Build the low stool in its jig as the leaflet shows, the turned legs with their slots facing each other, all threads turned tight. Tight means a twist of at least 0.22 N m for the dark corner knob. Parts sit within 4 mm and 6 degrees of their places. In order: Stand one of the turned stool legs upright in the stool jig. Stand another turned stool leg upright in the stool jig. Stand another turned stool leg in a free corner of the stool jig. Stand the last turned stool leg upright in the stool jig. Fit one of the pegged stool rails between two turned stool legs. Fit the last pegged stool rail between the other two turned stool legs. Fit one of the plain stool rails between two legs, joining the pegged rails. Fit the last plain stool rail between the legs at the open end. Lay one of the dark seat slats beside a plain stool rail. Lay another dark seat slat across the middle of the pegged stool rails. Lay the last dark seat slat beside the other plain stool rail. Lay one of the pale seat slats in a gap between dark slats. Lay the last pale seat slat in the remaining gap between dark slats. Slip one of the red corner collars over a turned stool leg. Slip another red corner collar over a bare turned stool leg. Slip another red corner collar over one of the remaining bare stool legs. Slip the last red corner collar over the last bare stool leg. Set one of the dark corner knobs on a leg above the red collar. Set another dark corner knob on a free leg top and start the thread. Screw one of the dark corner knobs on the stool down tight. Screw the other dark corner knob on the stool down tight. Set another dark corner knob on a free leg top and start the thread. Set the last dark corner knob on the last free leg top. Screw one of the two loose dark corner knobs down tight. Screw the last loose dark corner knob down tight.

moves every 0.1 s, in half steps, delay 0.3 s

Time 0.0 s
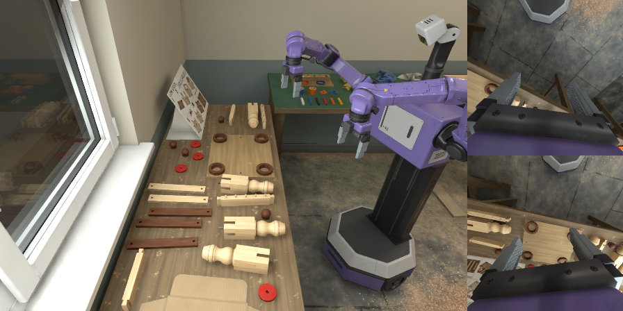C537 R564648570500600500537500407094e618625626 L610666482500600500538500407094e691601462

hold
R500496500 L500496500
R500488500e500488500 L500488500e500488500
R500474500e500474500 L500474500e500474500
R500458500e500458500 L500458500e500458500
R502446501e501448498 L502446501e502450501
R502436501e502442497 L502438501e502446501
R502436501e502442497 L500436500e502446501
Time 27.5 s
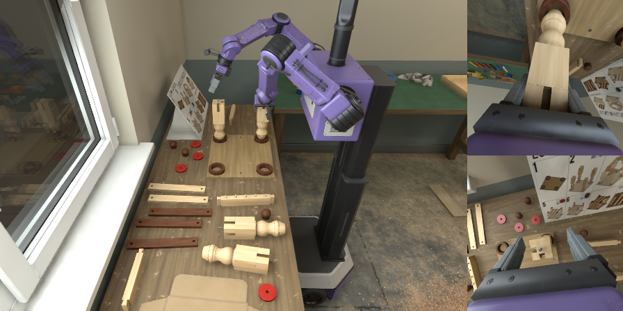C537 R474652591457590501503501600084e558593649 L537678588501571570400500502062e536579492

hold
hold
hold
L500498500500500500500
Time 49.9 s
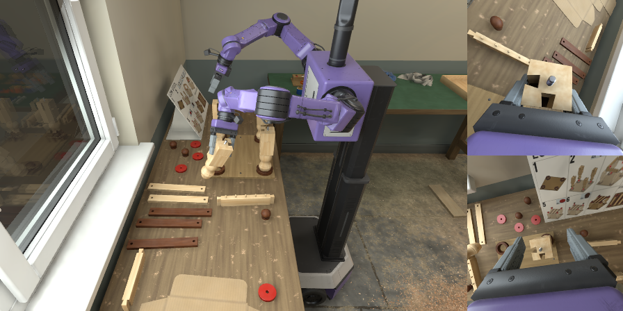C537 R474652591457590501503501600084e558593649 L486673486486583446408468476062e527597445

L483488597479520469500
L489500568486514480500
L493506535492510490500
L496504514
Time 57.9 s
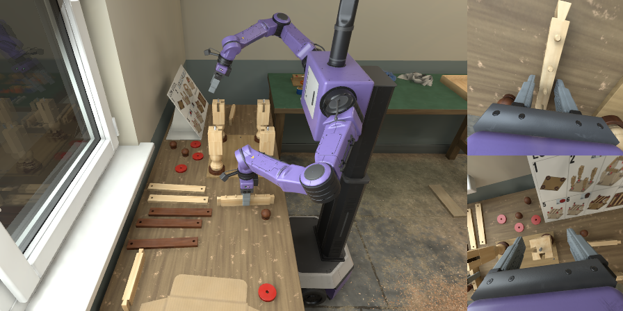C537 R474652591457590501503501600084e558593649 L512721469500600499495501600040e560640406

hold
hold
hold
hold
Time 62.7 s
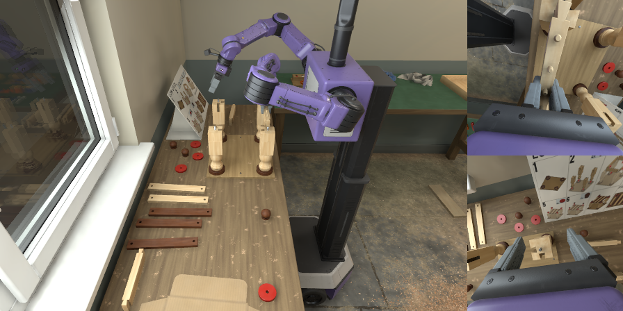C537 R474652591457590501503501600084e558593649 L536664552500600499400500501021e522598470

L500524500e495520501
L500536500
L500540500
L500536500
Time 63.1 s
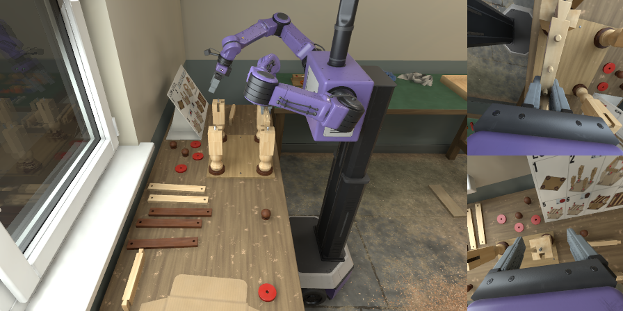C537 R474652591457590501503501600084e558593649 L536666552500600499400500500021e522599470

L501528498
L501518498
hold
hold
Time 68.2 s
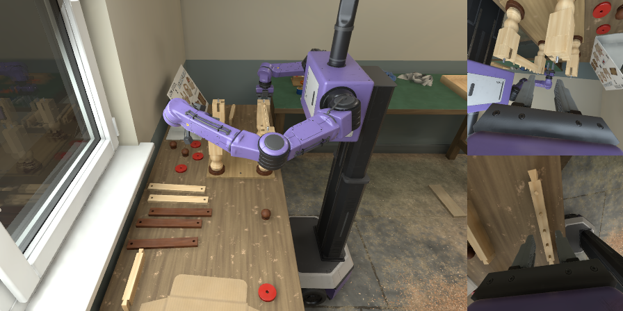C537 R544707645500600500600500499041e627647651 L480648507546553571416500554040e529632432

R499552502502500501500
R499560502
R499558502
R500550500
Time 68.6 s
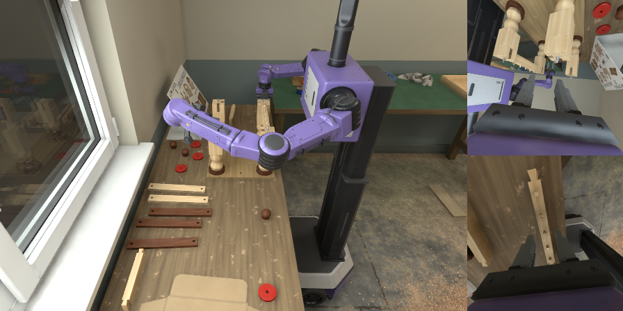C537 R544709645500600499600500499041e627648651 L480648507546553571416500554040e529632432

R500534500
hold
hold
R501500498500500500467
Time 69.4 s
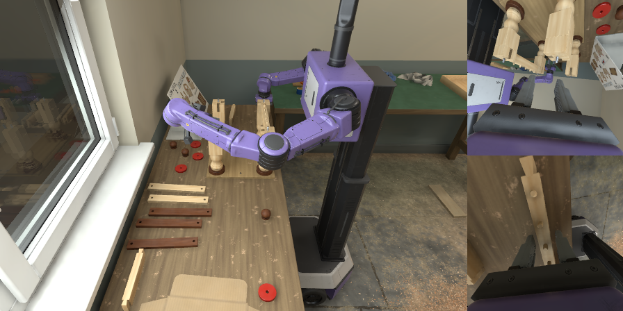C537 R543721645500600500600500499032e626651650 L480648507546553571416500554040e529632432

hold
R500478500
R497454498
R487422487
R474402470
R454400449
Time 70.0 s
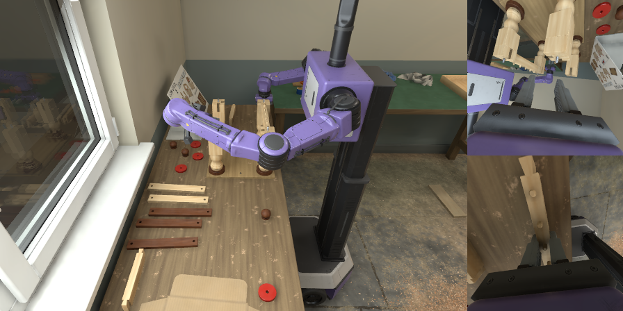C537 R543720645500600500600500499021e626651650 L480648507546553571416500554040e529632432

R435410430
R422424416
R417432410
R418436408
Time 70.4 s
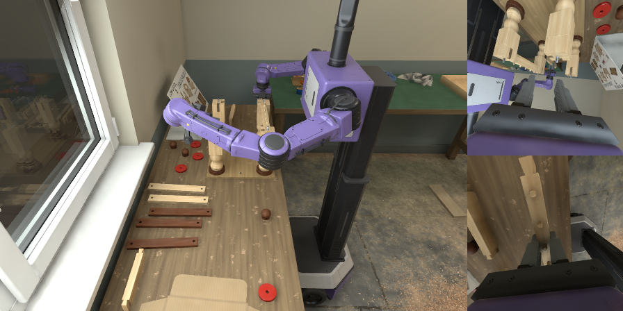C537 R538704639500600500600500499021e623647653 L480648507546553571416500554040e529632432

R421438410
R429438417e360316516
R433438417499504502500e366304486
R434436409
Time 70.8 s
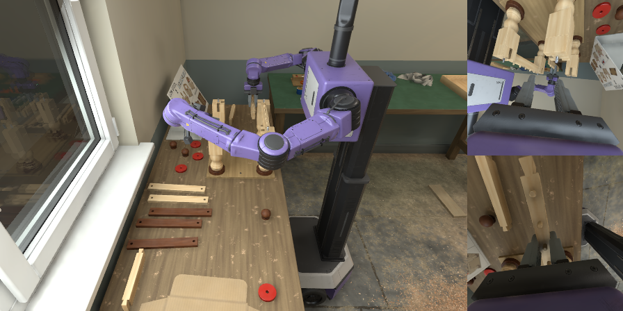C537 R525693624500600501600500499021e602638662 L480648507546553571416500554040e529632432

R434434397
R434432390
R436430389
R438430386
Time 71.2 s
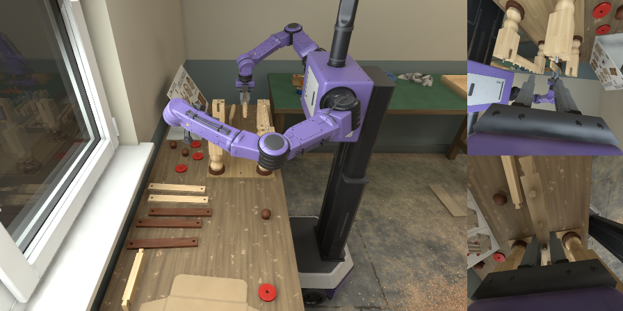C537 R514683610500600502600500498021e578608662 L480648507546553571416500554040e529632432

R440432387
R438436386
R437440385
R432444384
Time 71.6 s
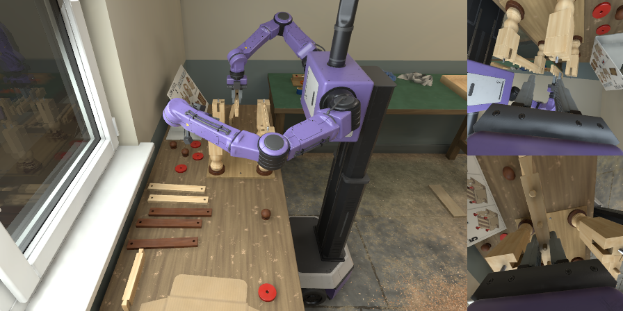C537 R503671591500600501600500498021e561593650 L480648507546553571416500554040e529632432

R429450385497500501500
R428460387
R431474390
R443496412
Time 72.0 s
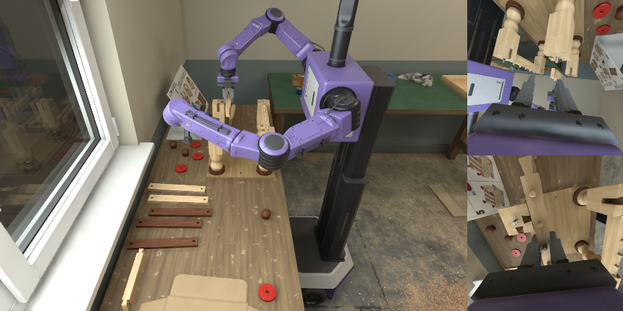C537 R493661572500600501600500498021e547586635 L480648507546553571416500554040e529632432

R462520442
R480528471
R492522490
R496510500
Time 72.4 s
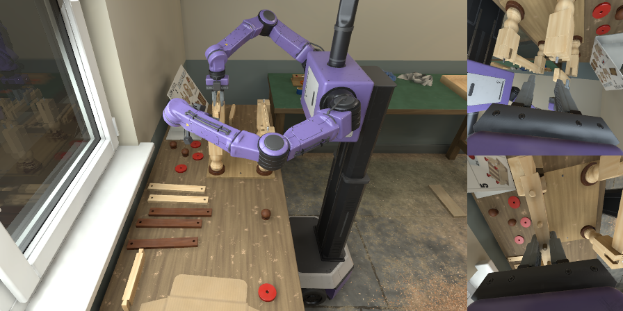C537 R483658555501600501600499498021e537584618 L480648506546553571416500554040e529632432

hold
hold
hold
hold
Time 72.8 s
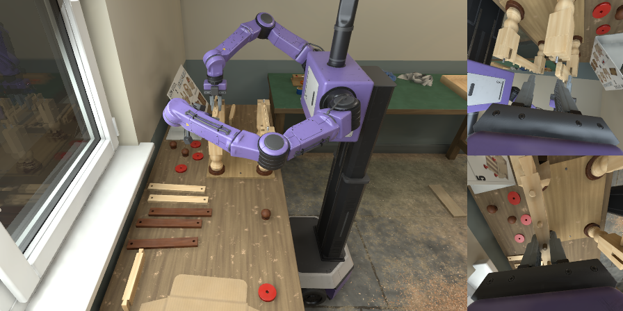C537 R481661553500600500600500498021e534587615 L480648507546553571416500554040e529632432

hold
hold
hold
R501500498
R502506497500498500500
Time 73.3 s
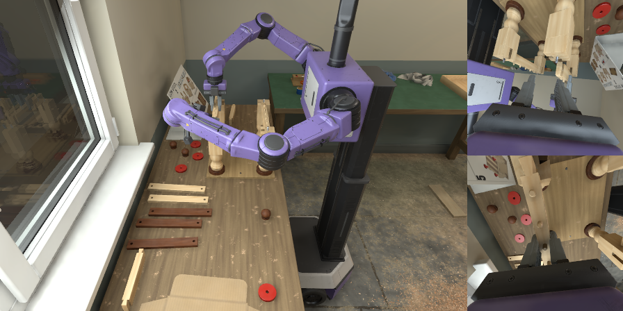C537 R481661553500600500600500498021e534587615 L480648507546553571416500554040e529632432

R504512498499498502500
R504516498
R503516499
R500512500
hold
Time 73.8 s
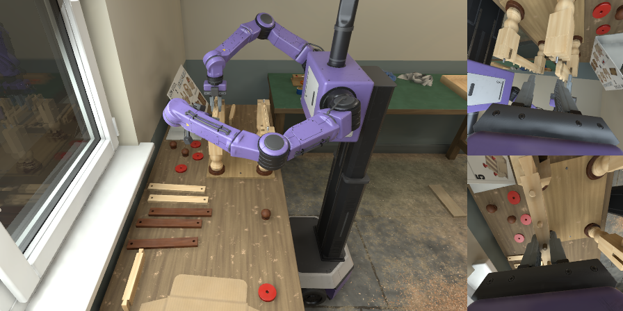C537 R481662553500600500600500499021e534587615 L480648507546553571416500554040e529632432

hold
hold
R502512501
R502524501
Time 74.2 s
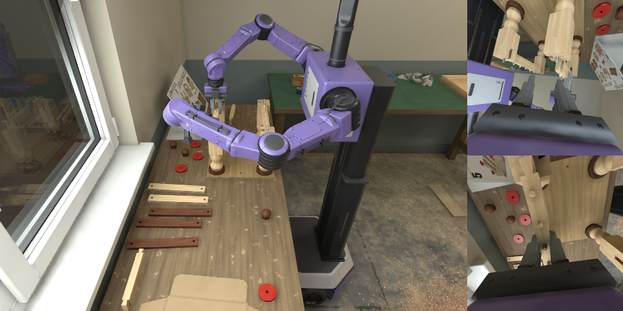C537 R481665553499600500600501499021e533588615 L480648507546553571416500554040e529632432

R502536501
R500540500
R500536500
R501528498
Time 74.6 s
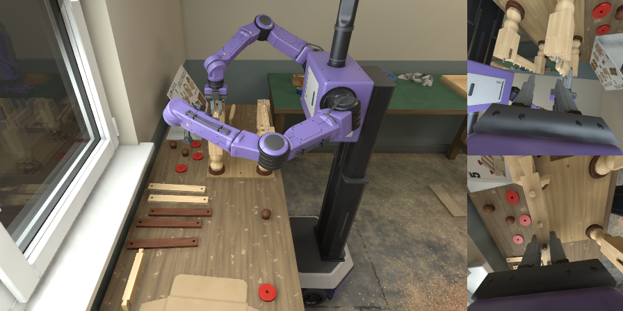C537 R481667553499600500600501499021e533589615 L480648507546553571416500554040e529632432

R503518499
hold
hold
R500504500
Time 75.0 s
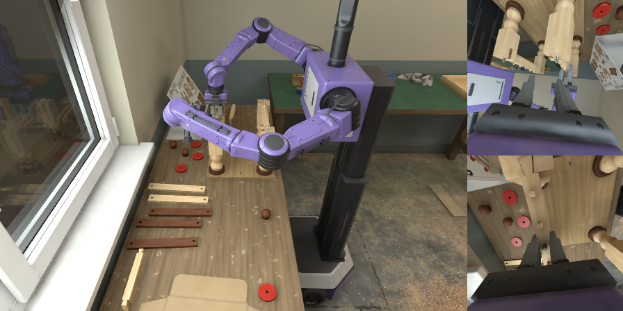C537 R481673552499600500600501499021e531592615 L480648507546553571416500554040e529632432

hold
hold
hold
R500500500
hold
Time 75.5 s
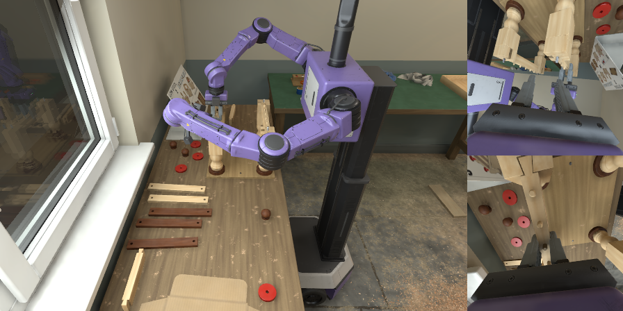C537 R481673552499600500600501499021e531592615 L480648507546553571416500554040e529632432

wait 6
R500500500500500500519
R500502500
hold
R500502500
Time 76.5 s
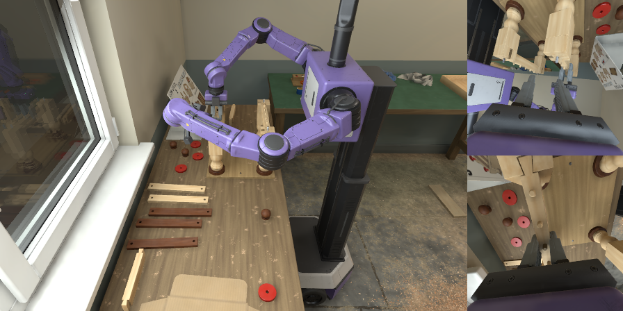C537 R481673552499600500600501499027e531592615 L480648507546553571416500554040e529632432

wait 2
R500496500
R502478501
R503454507
R511428525
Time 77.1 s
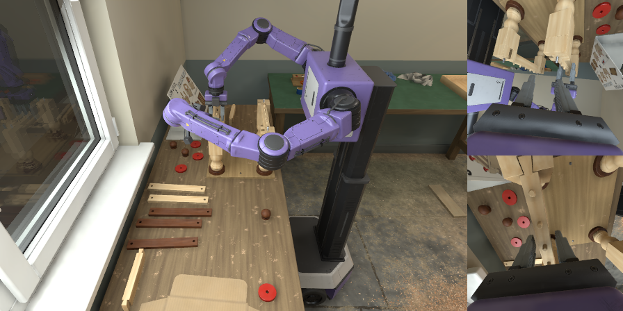C537 R481674552499600500600501499040e531592615 L480648507546553571416500554040e529632432

R519418549
R535434582498502499500
R544460609499504497500
R547486627501506498500
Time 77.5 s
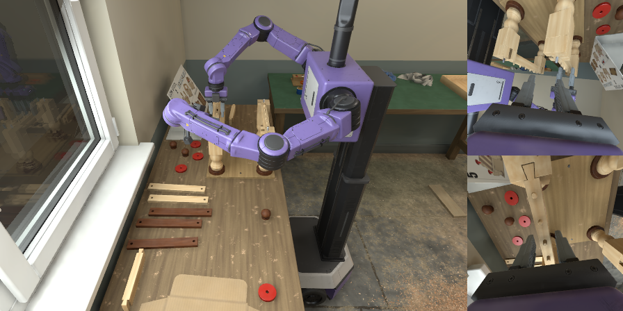C537 R481668554499600500600501499040e533589616 L480648507546553571416500554040e529632432

R543502634
R536516634501504498500
R530528633501504498500
R523544628501504498500
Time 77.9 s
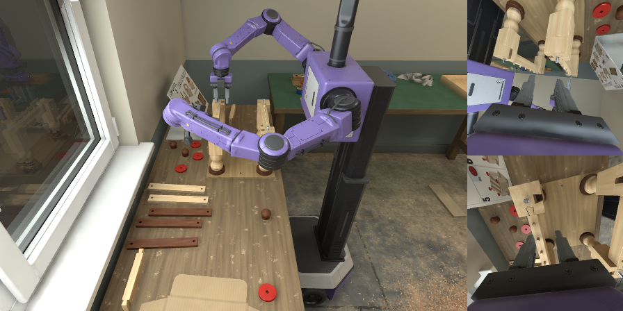C537 R487659570499600499600501497040e543585630 L480648507546553571416500554040e529632432

R518560625501504498500
R515574621
R514582616
R513588613503502499500
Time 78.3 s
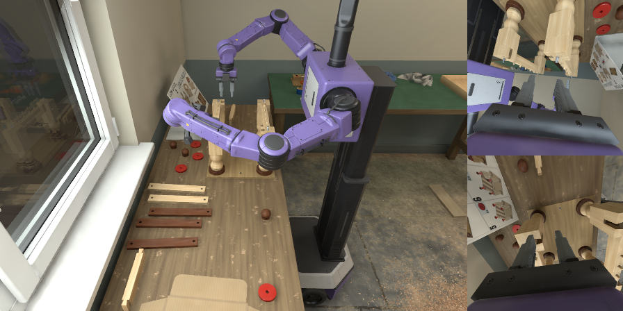C537 R492662592499600499600501494040e556590645 L480648507546553571416500554040e529632432

R513590610503504499500
R514592609
R513594606
R513594606
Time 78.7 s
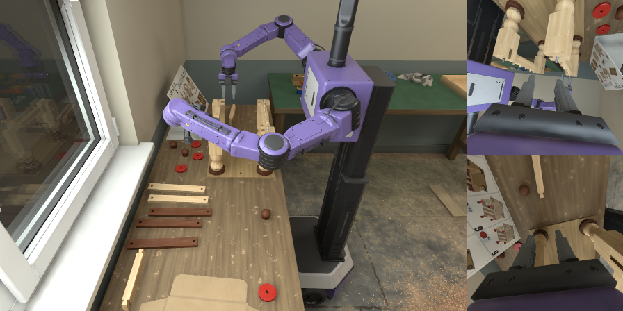C537 R494675612500600499600500493040e564598654 L480648507546553571416500554040e529632432

R512594603500502500500
R512592601
R510586595
R508572580502502501500
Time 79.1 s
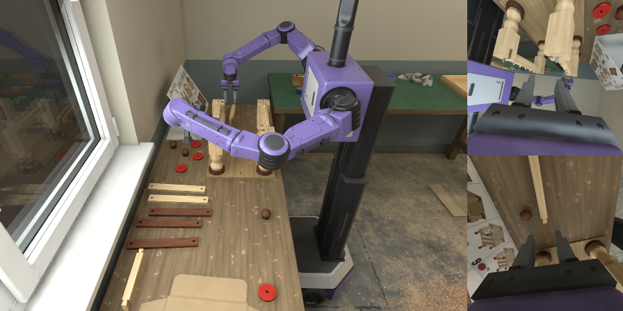C537 R496691630500600500600500492040e569606659 L480648507546553571416500554040e529632432

R506552560
R504530533
R502512515
hold
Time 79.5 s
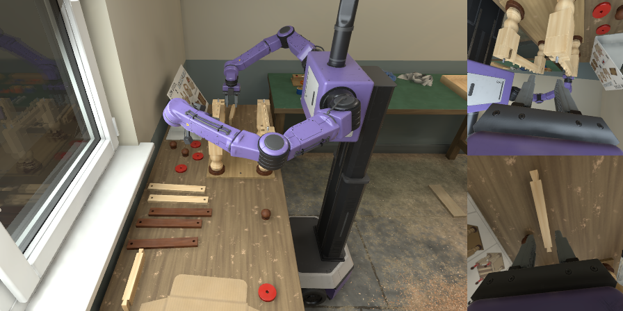C537 R497706646501600499600499491040e570612660 L480648507546553571416500554040e529632432

hold
hold
R500502500
R499514497
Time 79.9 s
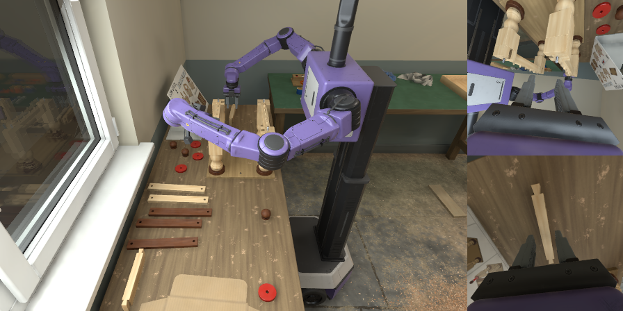C537 R498709650500600500600500490040e570613660 L480648507546553571416500554040e529632432

R499528497
R499544497
R498552499
R500550500
R500542500
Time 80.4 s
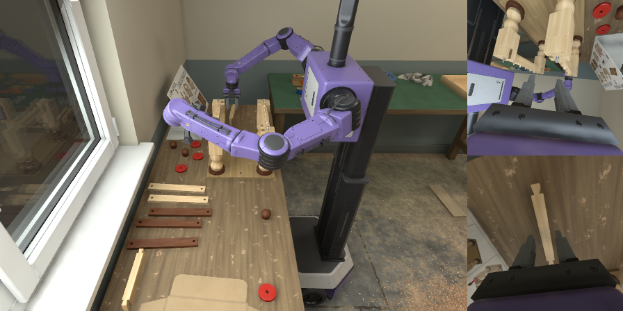C537 R498711650500600500600500490040e569613660 L480648507546553571416500554040e529632432

R500528500
hold
hold
R500500500500500500468
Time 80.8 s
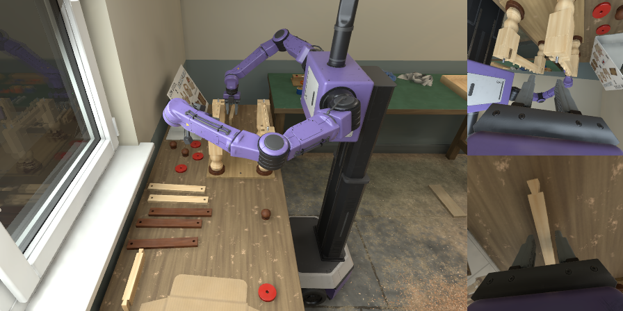C537 R498720650500600500600500490040e565615658 L480648507546553571416500554040e529632432

hold
hold
hold
hold
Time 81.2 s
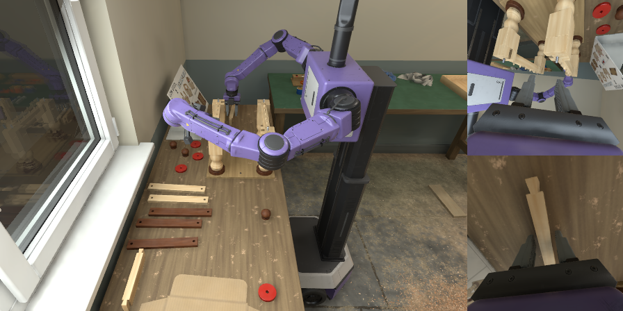C537 R498722650500600500600500490028e564616658 L480648507546553571416500554040e529632432

hold
R501478498
R502454497
R502420485500496500500
R505396468500490500500
R509388442501482498500
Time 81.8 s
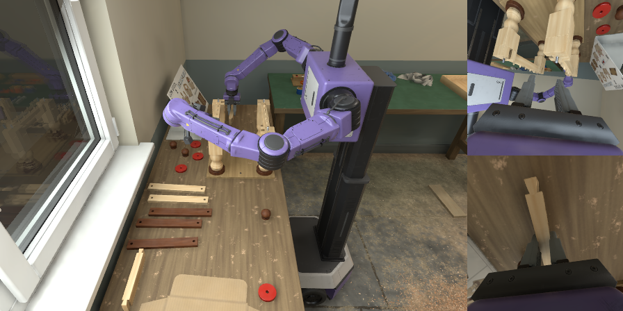C537 R498720650500600500600500490021e564616658 L480648507546553571416500554040e529632432

R511392420501476498500
R514402403501472498500
R515408394501468498500
R515412390500466500500
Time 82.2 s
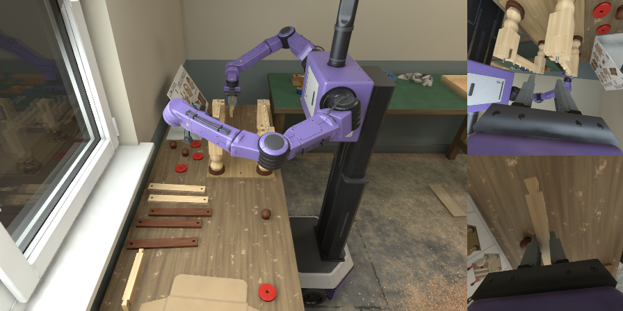C537 R498703644500600500600500497021e572612661 L480648507546553571416500554040e529632432

R516412388498464499500
R517416387498464499500
R517418384498462499500
R516422381499462497500
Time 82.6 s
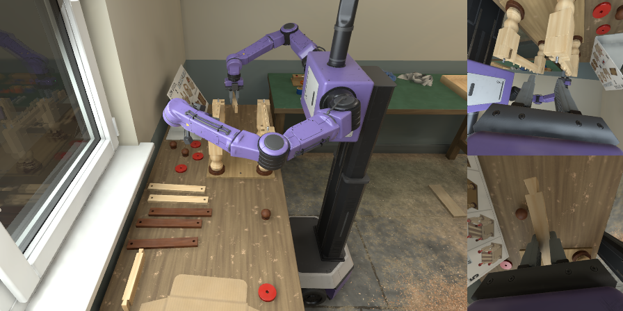C537 R501688627499600501599501515021e574608660 L480648507546553571416500554040e529632432

R515424378499460497500
R517430375500458500500
R517436372500454500500
R516444369498452499500
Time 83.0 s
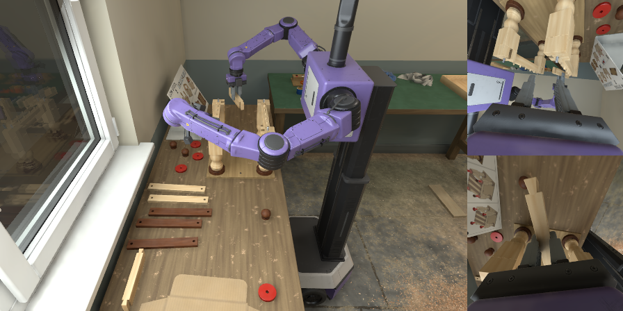C537 R504674607500600500593500536021e570600657 L480648507546553571416500554040e529632432

R515450367498448499500
R515458364498446499500
R512466360498444499500
R512472357498444499500
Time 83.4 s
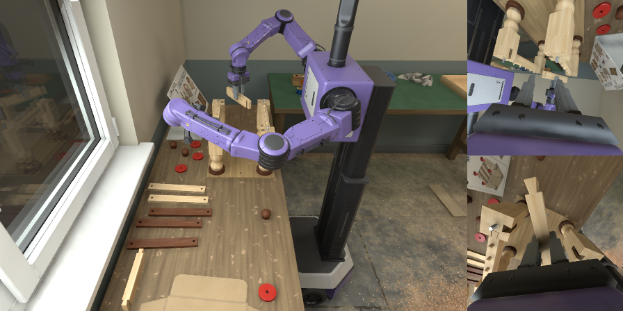C537 R506664586500600501581500559021e561590649 L480648507546553571416500554040e529632432

R507476357498444499500
R505480356498444499500
R501484356497444498500
R499490355496444500500
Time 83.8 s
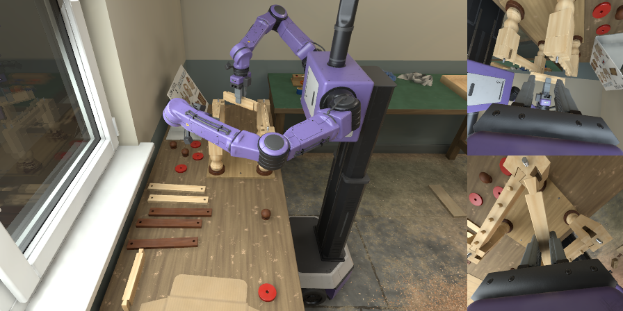C537 R508658564500600501558499581021e550582635 L480648507546553571416500554040e529632432

R496494355496444500500
R494504363497446501500
R496516376498452499500
R498530410498466499500
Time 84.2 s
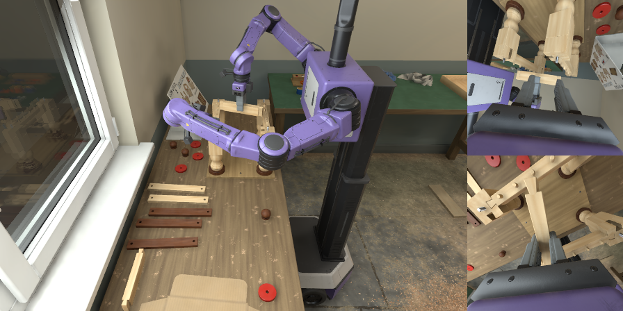C537 R508655540500600501529499596021e540580617 L480648507546553571416500554040e529632432

R499540448497480501500
R500532477
R502520492
R501508498
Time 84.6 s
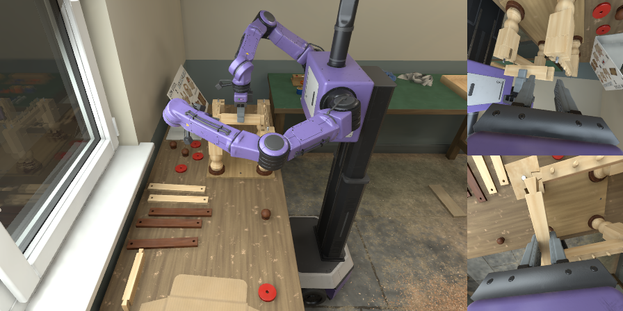C537 R508658521500600501505499600021e533582599 L480648506546553571416500554040e529632432

R501504498
hold
hold
hold
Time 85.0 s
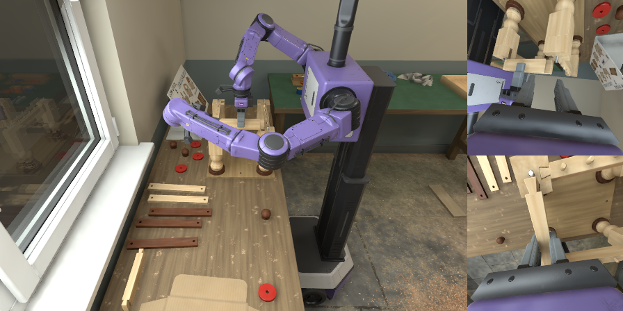C537 R508661520500600500502500600021e531584597 L480648507546553571416500554040e529632432

hold
hold
hold
R504504500
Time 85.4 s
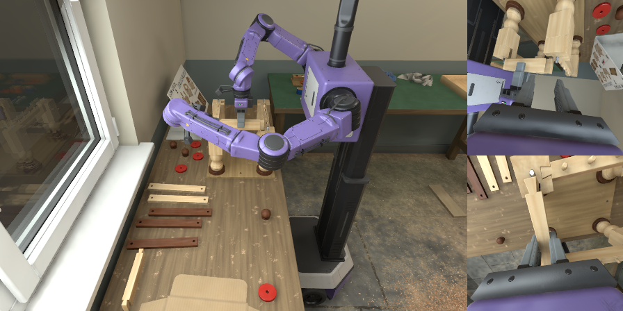C537 R508662519500600500502500600021e531584597 L480648507546553571416500554040e529632432

R506512501498498499500
R506516501
R505516503
R502510501
R502506501
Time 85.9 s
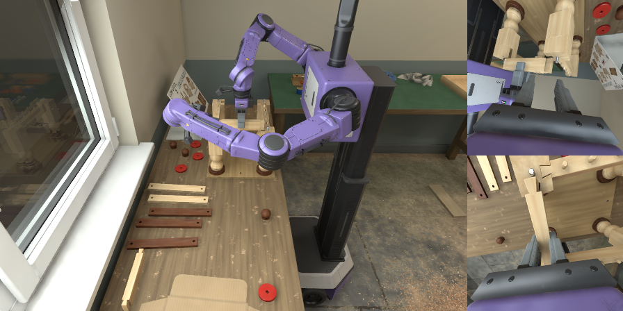C537 R508662519500600500502500600021e531585597 L480648507546553571416500554040e529632432

R500502500
hold
hold
R500512500
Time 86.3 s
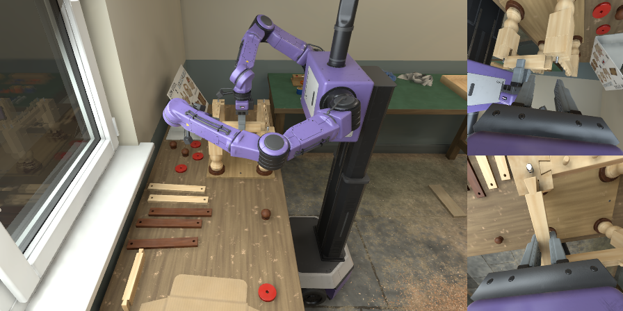C537 R509665520500600499501501600021e531586598 L480648507546553571416500554040e529632432

R500524500e497504493
R500536500
R502540501
R502536501
R502528501
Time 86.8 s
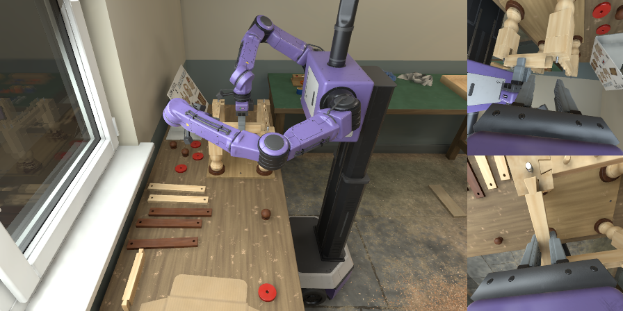C537 R509667520500600499502501600021e530586597 L480648507546553571416500554040e529632432

R500516500
hold
hold
hold
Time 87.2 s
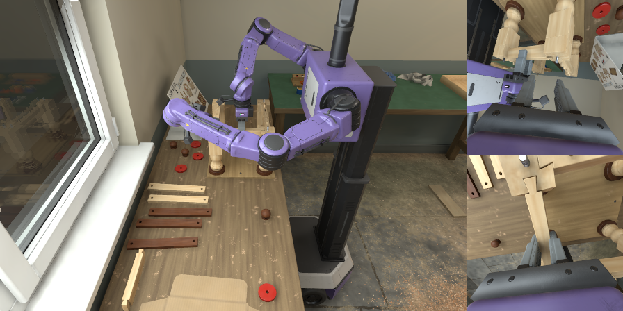C537 R509673520500600499502501600021e529588596 L480648507546553571416500554040e529632432

hold
R500502500500500500519
hold
hold
hold
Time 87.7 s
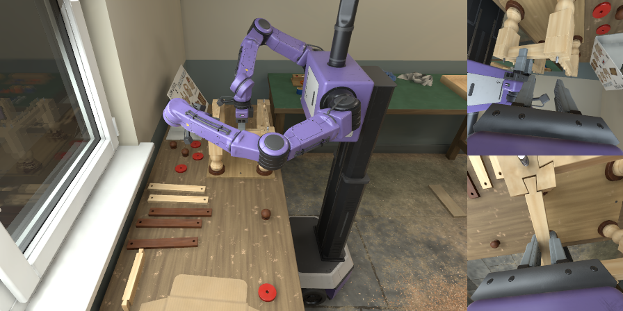C537 R509674520500600499502501600021e529589596 L480648507546553571416500554040e529632432

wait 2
R502490501
R500474500
R500452500
R502430501
